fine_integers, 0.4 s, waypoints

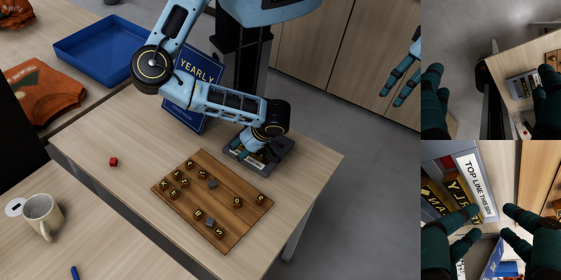R 290 -234 75, -41 -6 -91, 17 -99 -1, 28, tips 19 -22 131, 19 22 131, -19 21 131, -19 -21 131. L 511 38 361, 0 0 -100, 0 -100 0, 112, tips 19 66 131, 19 -66 131, -19 -66 131, -19 66 131. Base. Camera 811 -626 836, -59 32 -75, 47 88 0
28973,-23408,7537,30291,2572,-6667,2787,1855,-2163,13115,1857,2244,13131,-1857,2060,13081,-1857,-2087,13070,51057,3756,36057,-31402,-2,31,11170,1857,6611,13104,1857,-6612,13102,-1857,-6611,13102,-1857,6615,13100,0,0,0

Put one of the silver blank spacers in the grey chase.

30538,-34081,6831,30931,-1828,-6885,2753,1855,-2111,13131,1857,2209,13123,-1857,2202,13141,-1857,-2160,13083,51063,3771,36055,-31400,-4,35,11170,1857,6611,13104,1857,-6612,13102,-1857,-6611,13102,-1857,6615,13100,-1,13,2
